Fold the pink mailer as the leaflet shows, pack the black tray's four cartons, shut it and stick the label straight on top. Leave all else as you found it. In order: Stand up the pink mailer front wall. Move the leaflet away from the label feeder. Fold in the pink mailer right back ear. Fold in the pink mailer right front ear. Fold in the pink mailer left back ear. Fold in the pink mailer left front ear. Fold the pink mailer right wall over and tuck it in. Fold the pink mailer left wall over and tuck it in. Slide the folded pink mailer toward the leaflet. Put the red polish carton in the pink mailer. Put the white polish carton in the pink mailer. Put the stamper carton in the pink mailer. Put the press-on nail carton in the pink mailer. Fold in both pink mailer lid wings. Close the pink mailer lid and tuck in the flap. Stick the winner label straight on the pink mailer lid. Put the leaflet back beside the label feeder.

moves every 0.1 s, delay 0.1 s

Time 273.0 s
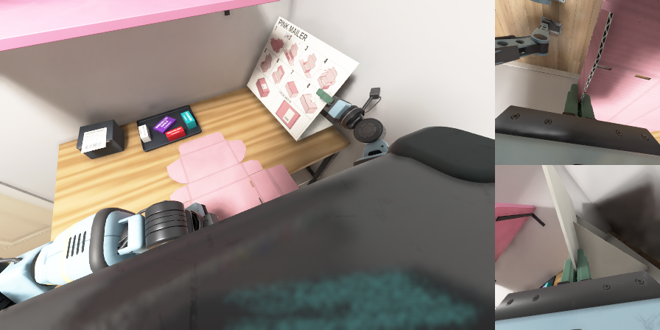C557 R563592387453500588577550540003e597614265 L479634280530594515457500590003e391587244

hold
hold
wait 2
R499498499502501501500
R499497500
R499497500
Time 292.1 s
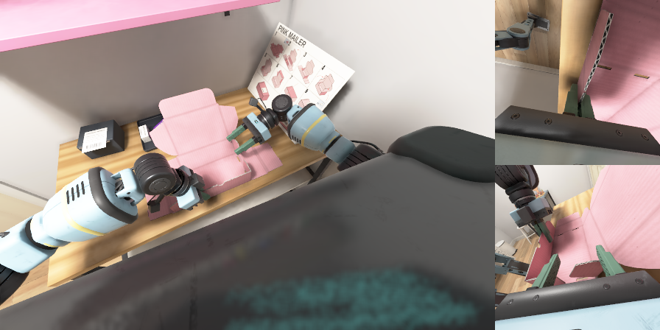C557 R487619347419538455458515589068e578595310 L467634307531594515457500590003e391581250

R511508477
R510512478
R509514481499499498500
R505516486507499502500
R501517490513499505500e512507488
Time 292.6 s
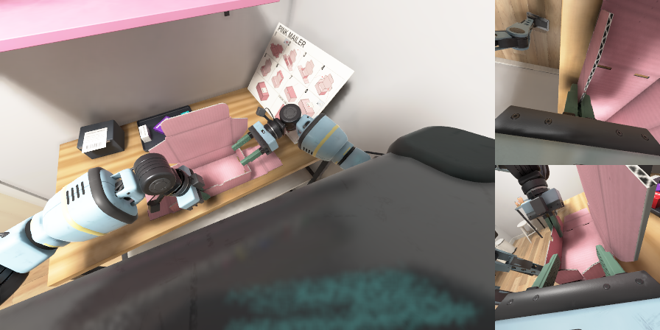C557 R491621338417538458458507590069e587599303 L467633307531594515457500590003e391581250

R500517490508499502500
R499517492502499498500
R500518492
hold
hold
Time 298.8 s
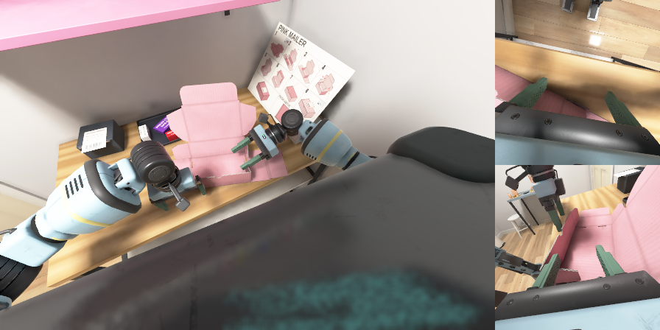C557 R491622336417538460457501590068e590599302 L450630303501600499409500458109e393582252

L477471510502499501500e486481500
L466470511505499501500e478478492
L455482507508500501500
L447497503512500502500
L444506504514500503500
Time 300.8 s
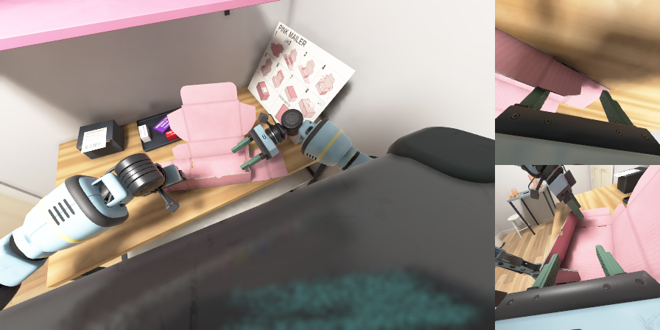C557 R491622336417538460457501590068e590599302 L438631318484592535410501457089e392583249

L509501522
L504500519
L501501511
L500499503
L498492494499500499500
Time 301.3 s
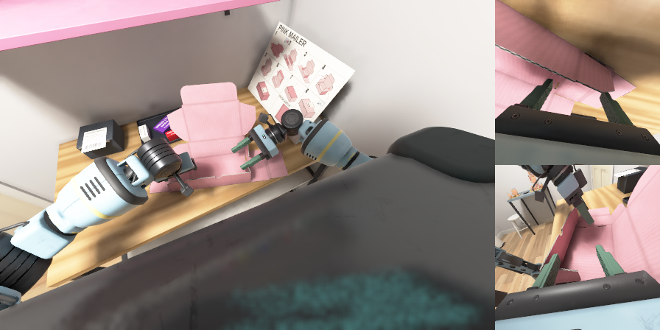C557 R491622336417538460457501590068e590599302 L442631327484592535410500457089e396583254

L496484486497500499500
L494474478495500498500
L491469471492500496460
L482479466486500493460e478487485
L472494464481501491460e476489479
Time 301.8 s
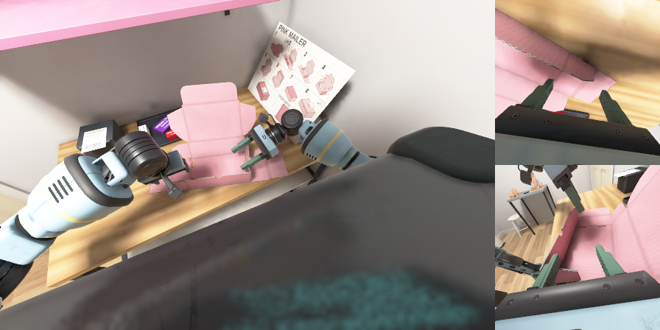C557 R491622336417538460457501590068e590599302 L438619316489596526410501457073e388578249

L465507467481503492460e477493474
L462518472484505493461
L462526481491508496500
L465530489497509499500
L472527493499508500500
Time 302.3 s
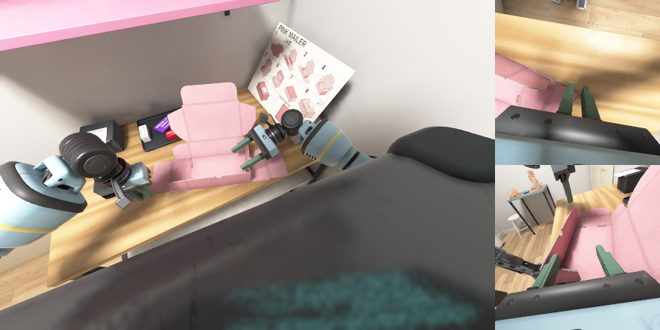C557 R491622336417538460457501590068e590599302 L419627301501600500406501466012e378577235

L480519496499506501500
L490510498500504501500
hold
L500501501500500500500
L500500501
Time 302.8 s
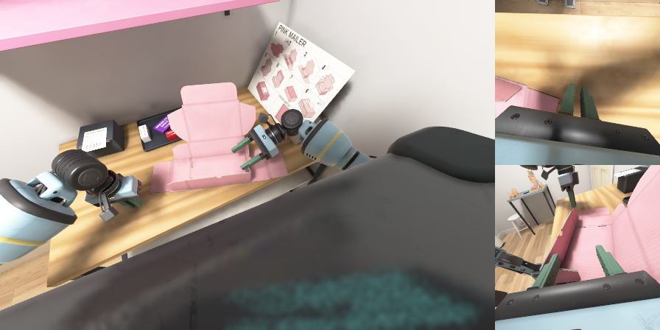C557 R491622336417538460457501590068e590599302 L412634299500600500403500474012e377577231

hold
hold
hold
L507493502501507499518
L514485504503515498500
L521477506505523497500
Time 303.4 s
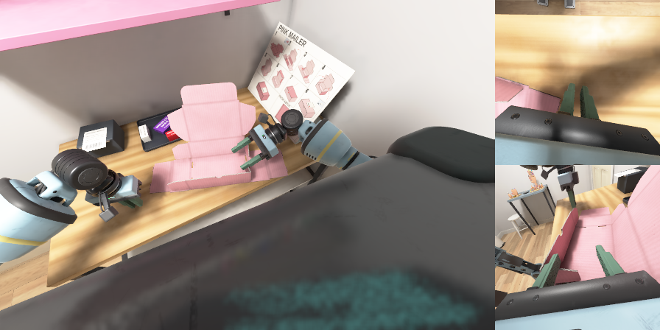C557 R491622336417538460457501590068e590599302 L414631300501600501402502481020e377576232

L526473506506528496500
L529474508506531496500
L530480510506531496500e503492515
L531487512506530496500
L532493513506531496500
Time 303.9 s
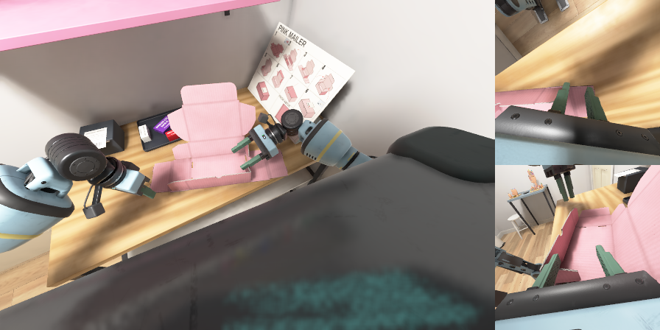C557 R491622336417538460457501590068e590599302 L429619304511599509407508536030e378572239

L533496514506531496500
L533497514506531496500
L533496514507531496500
L532496513507531496500
L532497514506531496500
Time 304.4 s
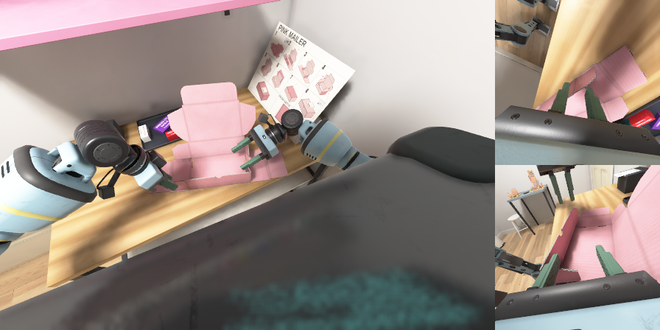C557 R491622336417538460457501590068e590599302 L447616312525596509444506583030e386574249

L531499513506530496494
L527510511505524497500
L520523507504516498493
L512532503502509499500
L505534500501502500493
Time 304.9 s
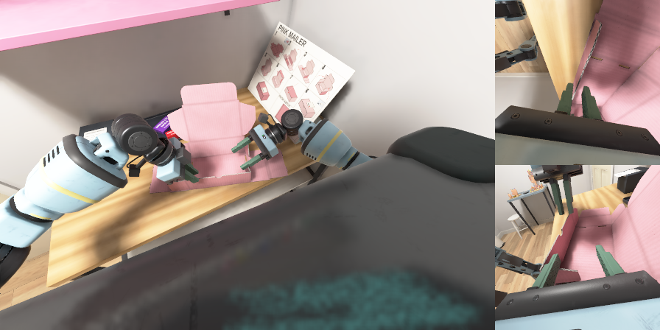C557 R491622336417538460457501590068e590599302 L461622317533594505485500599017e394578256

L502531499
L501524499500500500497e502507496
L500513500
L499506500500500500497
hold
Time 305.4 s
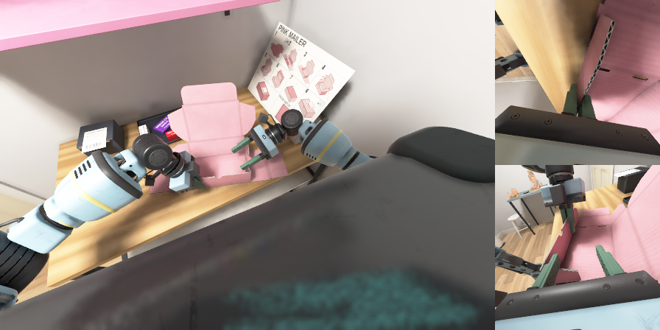C557 R491622336417538460457501590068e590599302 L462634316533594504487501599003e396581255

R501508498 L499503501
R501500498
R500490498503499499493
R499480496504500497500 L499503501500500500504
R499478493505501492500 L500503499500499500500
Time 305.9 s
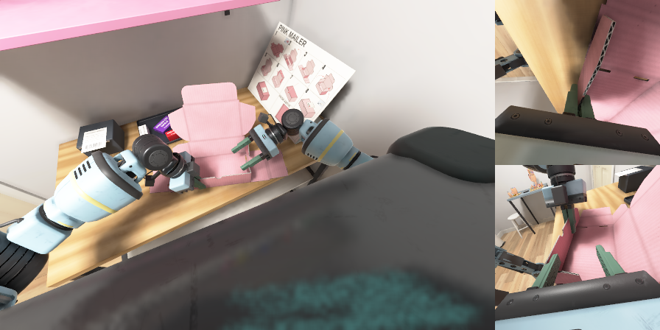C557 R491618334417540460457501590061e592597302 L462634316533594505487500599003e396581254

R499487487508501484493 L501503495500495500500
R498496482510501477500 L503503490499491500500
R497499478511501474493 L504503485498488499500
R497500478511502474500 L504503482498487499500
R498501479511502475493 L504503483499488500500
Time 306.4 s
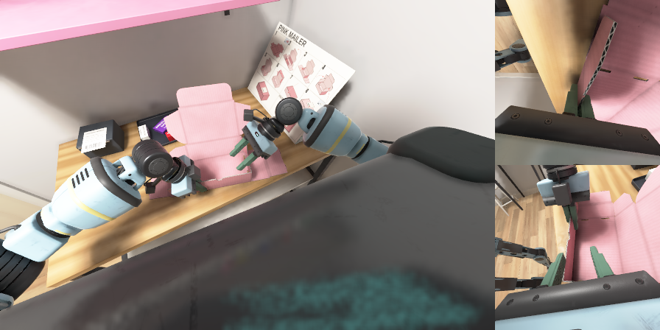C557 R490614325439574472459500591047e592588311 L464634312532594510473499596003e393584250

R498504480511502476500 L504503487498489500500
R499515486508501482493 L502503492498493499500
R499528493504501490500
R500534497501500496493
R500534499
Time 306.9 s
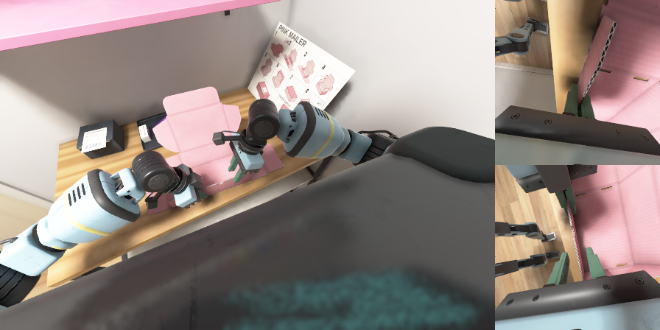C557 R489622318465593486462500592027e583589314 L465634308531594513462499593003e393585247

R500528500500500500493
R500521500
R500512500500500500493
hold
R500501500500500500496
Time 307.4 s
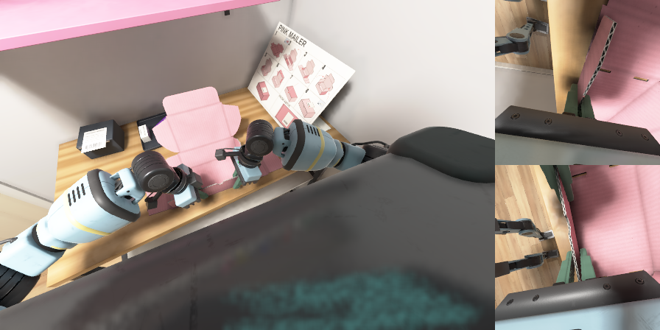C557 R489633318466593486461500592012e583592311 L465634308531594513462499592003e393585247

hold
R500500500500500500497
hold
hold
L500503499
hold
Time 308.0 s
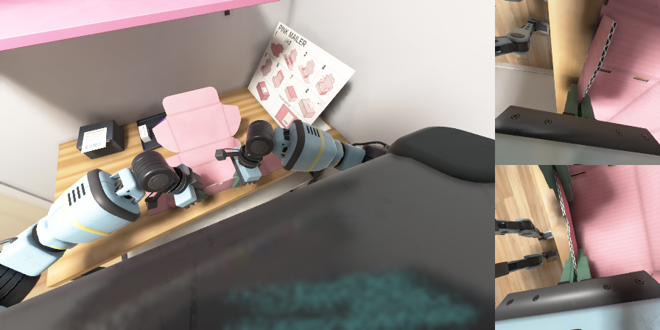C557 R489634318466593486462500592003e583592311 L465634308531594513462500592003e393585247

R500500500499500500504
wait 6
R501499499
hold
hold
hold
hold
L500503499499499500527
hold
hold
hold
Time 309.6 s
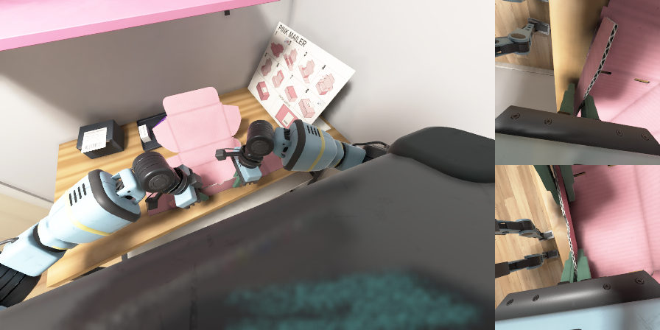C557 R489633317466593486462500592003e584592311 L465635307531594512462500592027e393585247

L499498500
L498488499
L497476499
L495465499
L490462498500497500500
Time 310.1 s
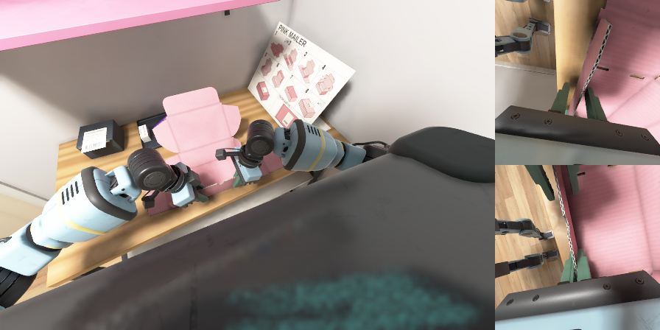C557 R489633317466593486462500592003e584592311 L464627307531594513461500592030e391582248

L478472499498487499500
L468485501496477499500
L462494502495472499500e483492482
L460498503494470498500
L459498503494469498500
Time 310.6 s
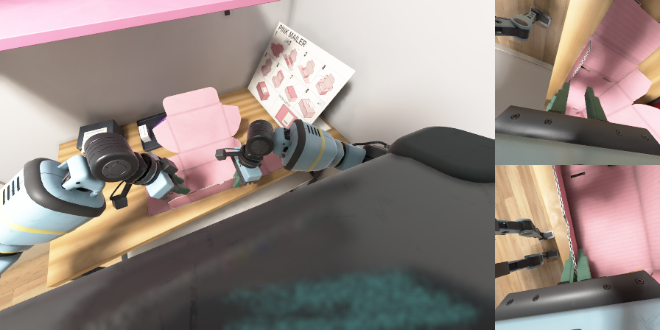C557 R489633318466593486462500592003e584592311 L449617307527595518431506572030e382577241

L460500503495469499500
L461501508495469499500
L463503514495470499500
L464506524495469499500
L467508532495469499500
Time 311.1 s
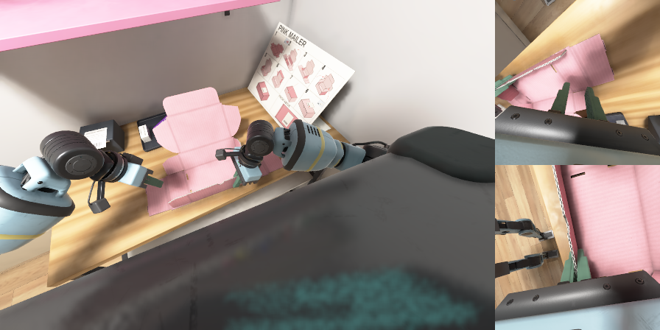C557 R489633318466593486462500592003e584592311 L427617313517596522403513520030e379576236

L469509538495470499500
L471510540495471499500
L477510534496477499500
L484507525497483499500e510495519
L491503513499491500500e505496511
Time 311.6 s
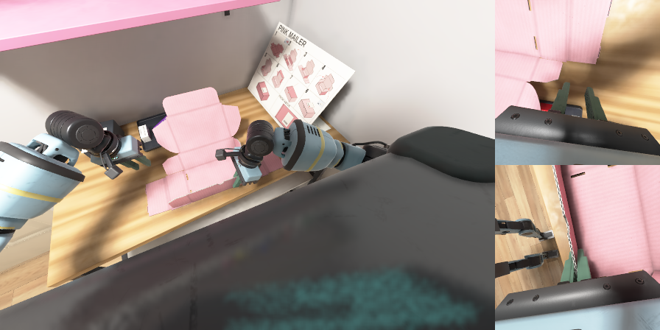C557 R489633317466593486462500592003e584592311 L412622332509598519406515468030e386575248

hold
hold
L501501500500500500500
hold
hold
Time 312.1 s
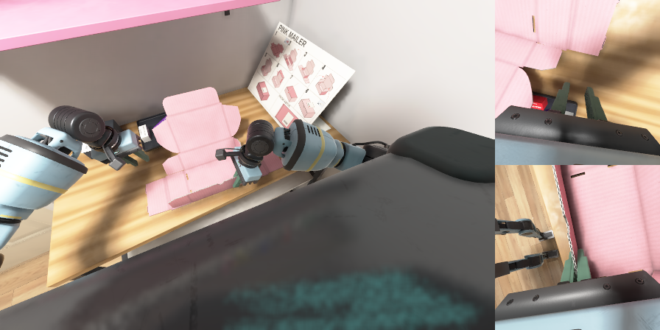C557 R489633317466593486462500592003e584592311 L410622334507598519408514463030e387575249

hold
L496511503495500500540
L494523505490501500540
L502527506489501500540
L511523504491500501540
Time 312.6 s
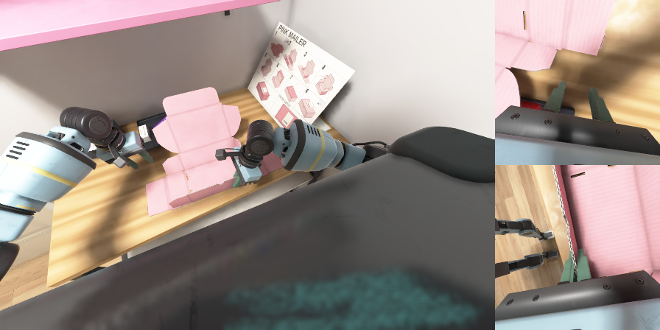C557 R489633317466593486462500592003e584592311 L409630335508599508408510462058e393575255

L514511494496500502532
L515497484502500502500
L518488480508500504500
L525485481509500505500
L532488482505500506500
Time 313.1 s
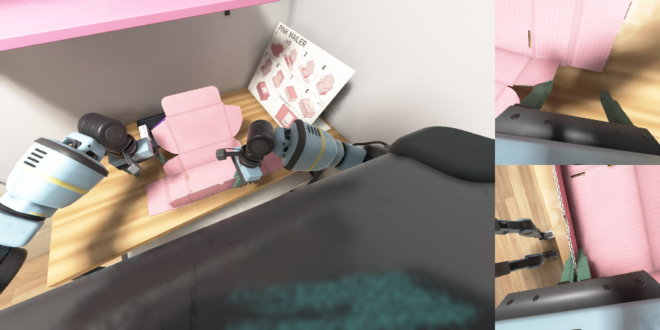C557 R490633318466593486462500592003e584592311 L419629329502599513408506462090e390579250

L535491485500500506500e504500505
L535496496498500504500
L534500509
L527504516
L519507519
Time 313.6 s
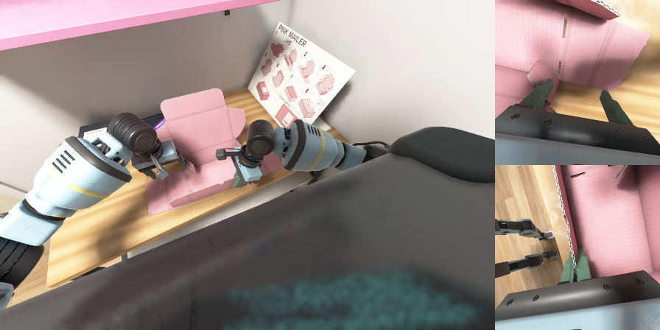C557 R490633317465593486462500593003e584592311 L436627328495599512408500461090e398579257

R499501500500499500500 L510509519500500500500
L505509516
L502506510
R500500499 L500501502
L499493491499500499500
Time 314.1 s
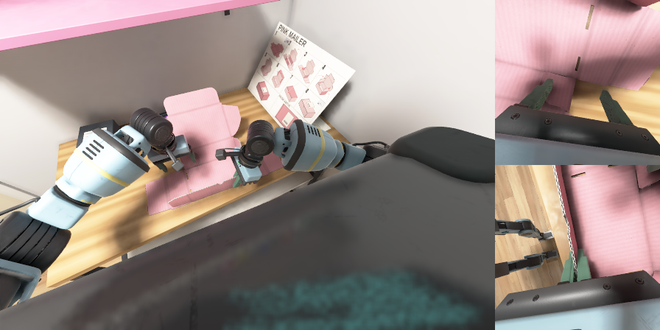C557 R489633317465593486462500592003e584592311 L440630335495599512408500462090e404579262

L498485480498500499500
L497476470497500499500
L496472461496500498520
L494480453495500498500e475497478
L491490448495500499500e470494473
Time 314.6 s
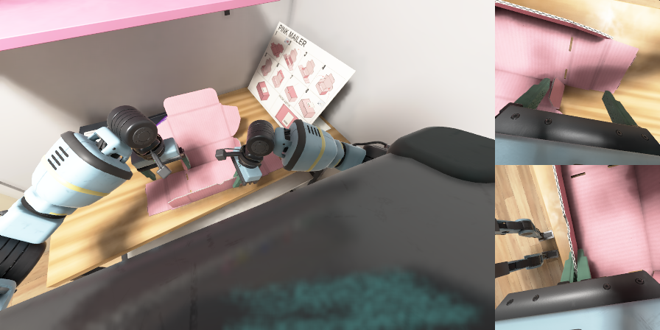C557 R489633317465593486462500592003e584592311 L438619317498600507408501462110e393578254

L489498447496500499500e469492469
L489504447496500498500e472497465
L490509451496500498500e478502465
L491516457497500499500
L493526479498500500500
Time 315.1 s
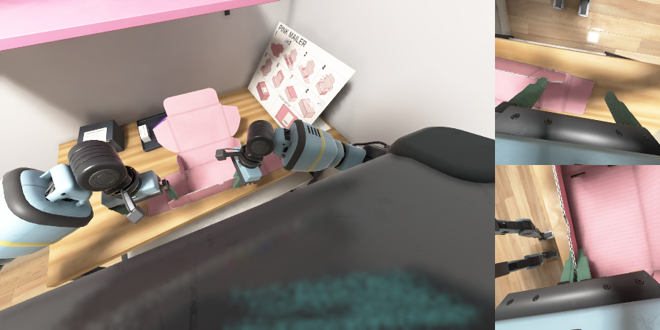C557 R489633317465593486462500592003e584592311 L432622290500600501408501462110e379578235

L494532503
L493522522
L493507533
L501500537
L512500534
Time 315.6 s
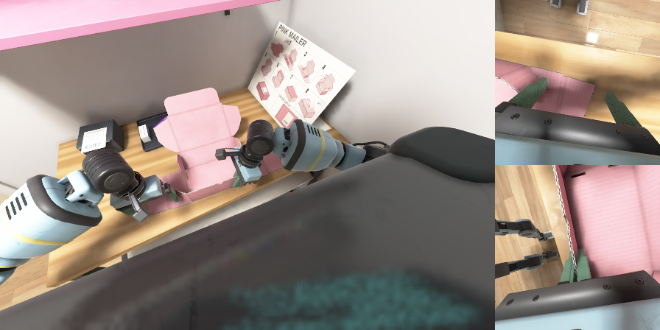C557 R489633318465593486462500593003e584592311 L430631301500600499408500462110e384581240

L524500527
L532500516
L532499505e516503517
L527499497e511502510
L520500492500500499500
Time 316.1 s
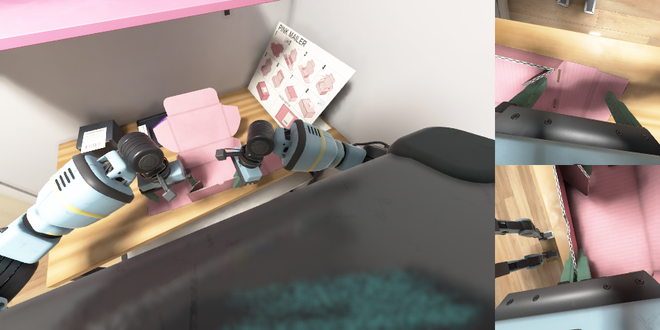C557 R489633317465593486461500592003e584592311 L445631308500600500408500461110e394582251

L516500490
L509501493
hold
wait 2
L499498500
L497489502
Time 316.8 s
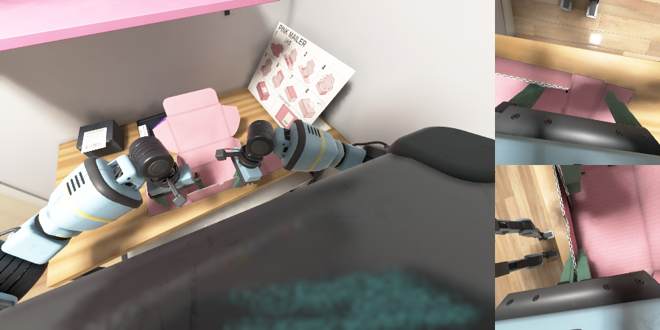C557 R489633317465593486461500592003e584592311 L449631306501600500408501461110e395584251

L494477505500499500460
L492466509500496497460
L491463511499492493460e489479505
L493474511499485488472e486482498
L496487510498479483500e488497489
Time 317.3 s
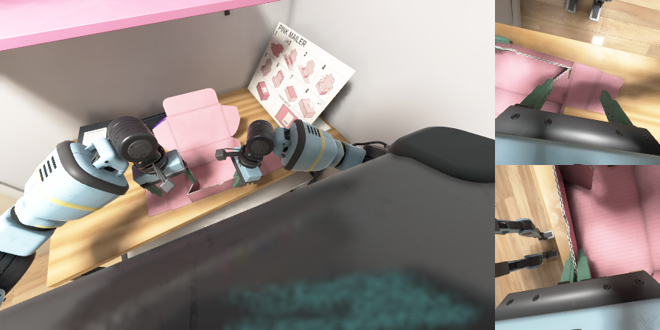C557 R489633317465593486461500592003e584592311 L445616310508600500412507453074e390576253

L496494510498476480500
L497495510498475480500
L497494510498475481500
L497494510498476481500e498517481
L497495511499476481500
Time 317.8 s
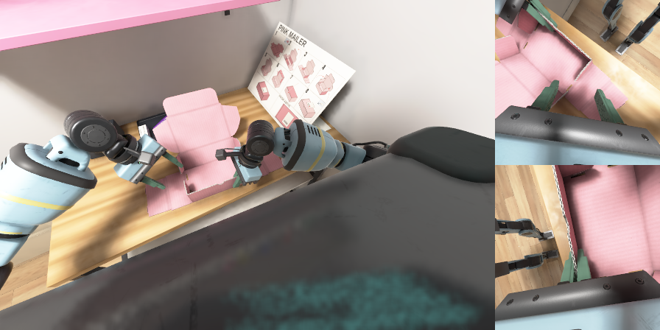C557 R489633317465593486461500592003e584592311 L444612315542590508450530419068e387582243

L497496511498476481500
L498496512495478480500
L501498514491480479500
L504502516488482478500
L505504518486485477500
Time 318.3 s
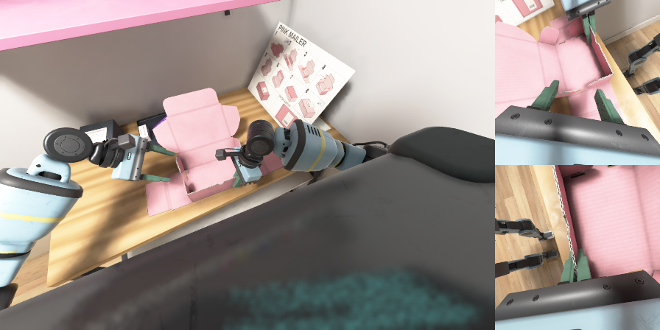C557 R489633317465593486461500592003e584592311 L443610322567571522501529404068e390590237

L505504518485486478500
L505504518485486478500
L505504518485486478500
L505505516486488480500
L504510511490491486500
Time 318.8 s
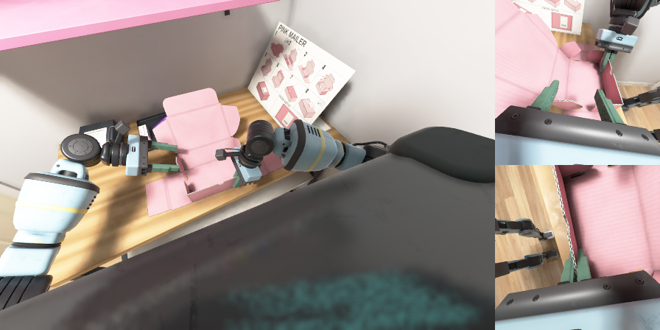C557 R489633317465593486461500592003e584592311 L446613332585545526533493406068e398596241

L503516505495495492500
L502519500498498497500
L502518498
L503509491
L506501484500500500500
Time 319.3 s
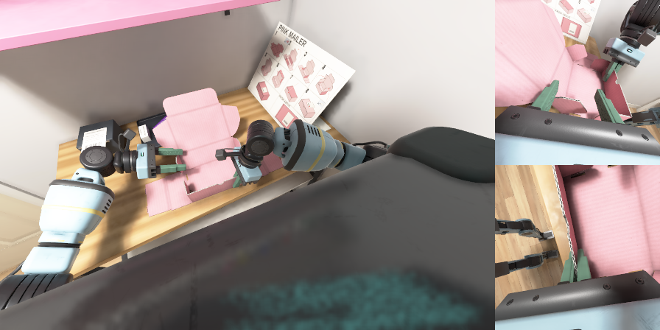C557 R489633317465593486461500592003e584592311 L448620334588538529538483409068e402600240

L508502479
L509506478499500500500
L509510479
L508513481499500501500
L507515486506500504500
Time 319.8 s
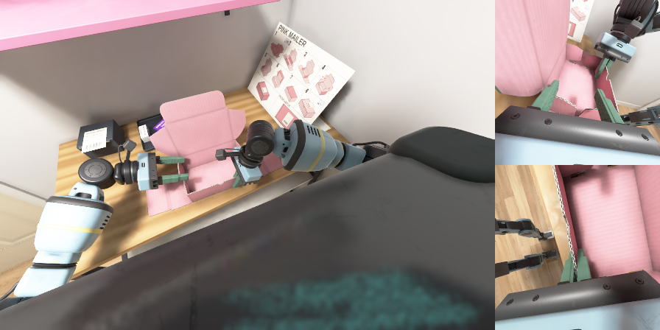C557 R489633318465593486462499592003e584592311 L451620324588537531539485409067e400604229

L507516493512501507500e500506484
L507515496508501505500
L507514496
L505514496
hold
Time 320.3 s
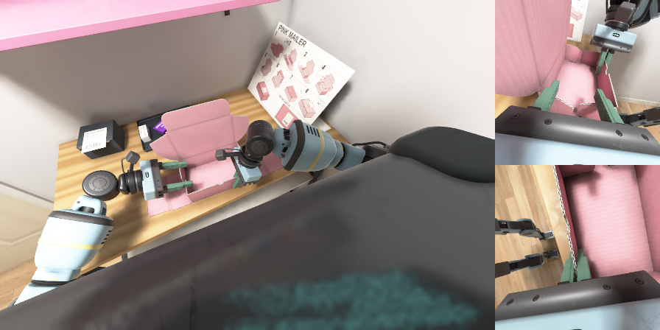C557 R489634317466593485462500592003e583592311 L454622322586536537540500408067e400606225

L502514495
hold
hold
R500499501500500500527 L502515495
R500497501
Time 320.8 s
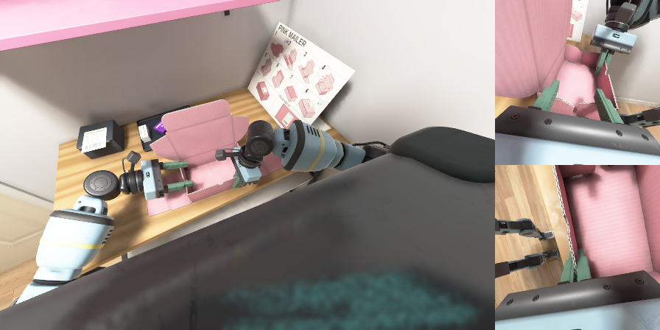C557 R489633317466593486462500592010e583592311 L454622322586536537540499408066e400606225

R502488501 L501516495
R504476502e504489508 L501516495498502502500
R506466503e505484511
R508462504500498500482 L501517496498501503500
R514470510503488499500
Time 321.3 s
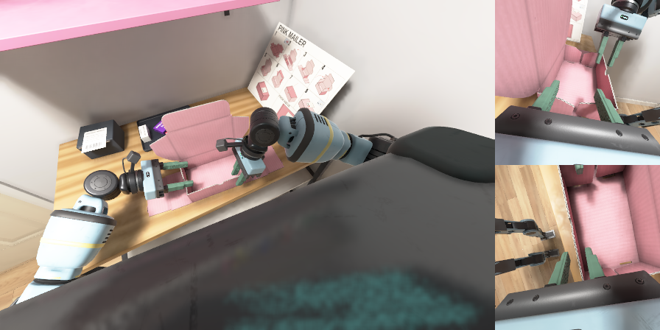C557 R492620319466593486461500592028e585586315 L454622322586536537539499408066e400606226

R520482516505478498500
R524492520506473498500
R524499521507471498500
R524501521507470497500
R524501521507470497500
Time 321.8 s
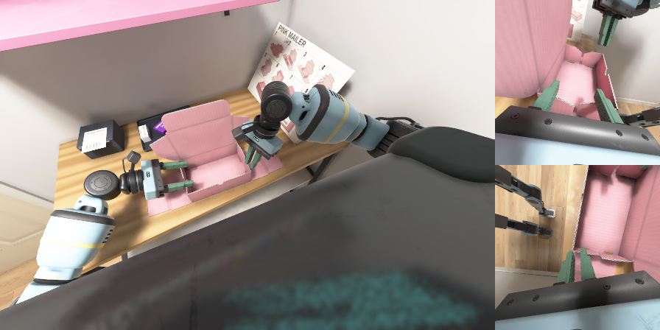C557 R505615328478596483421492561012e591578319 L454622322586536537540499408066e400606226

R524501520507470497500
R524501521508470497500
R524503522507469498500
R525506522507469498500
R525513523508470497500
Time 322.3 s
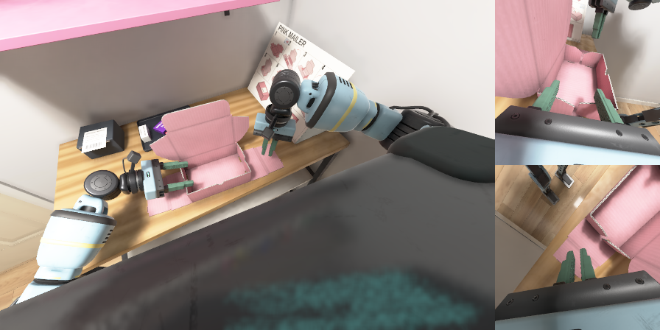C557 R519616340491599487401491506012e596572319 L454622322586536537540499408066e400606226

R525520524508470497500
R525528525507470497500
R525532525507471497500e510498496
R520528521506476498500
R514520516504482499500
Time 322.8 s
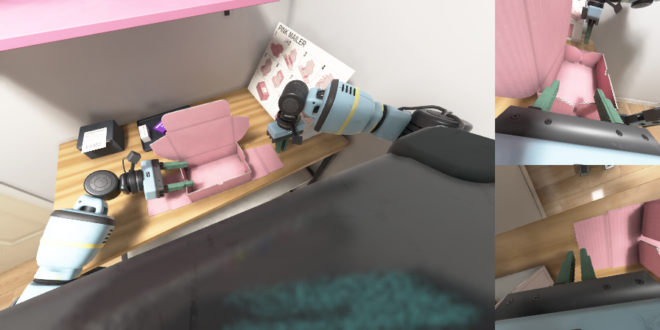C557 R532630352499600498411499454012e601571317 L454622322586536537540499408066e400606225

R507511509502490499500
hold
R499500501
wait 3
R499501501
hold
R499501501
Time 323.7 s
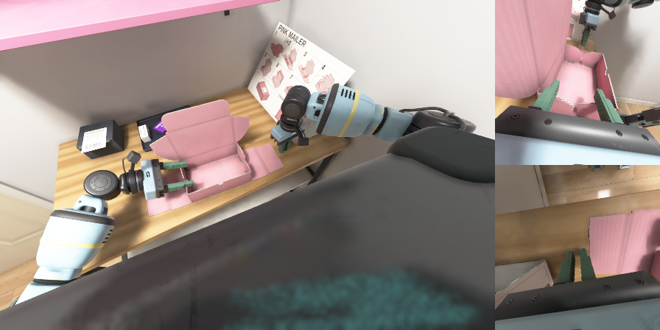C557 R534633354500600500416500446012e601571317 L454622322586536537540499408066e400606225

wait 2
R499507502
R500513502
R500514501
R500512501
R500508500
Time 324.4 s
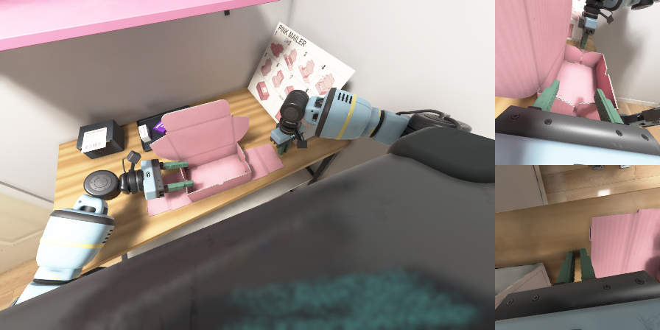C557 R534637355500600500416500446012e600573316 L454622322586536537540499408066e400605226

R500507500500500500500
hold
hold
R493505498
R488504496
R488503496
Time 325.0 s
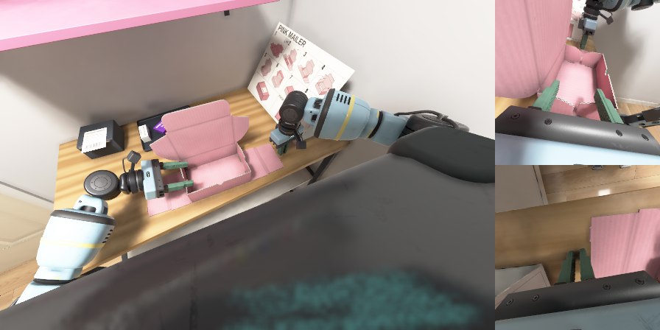C557 R533637354501600500416500446011e599573317 L454622322586536537540499408066e400606226

R492503498501500501500
R494500498506500506500
R494497498512500510500
R493493498515500512500
R492490498514501513500
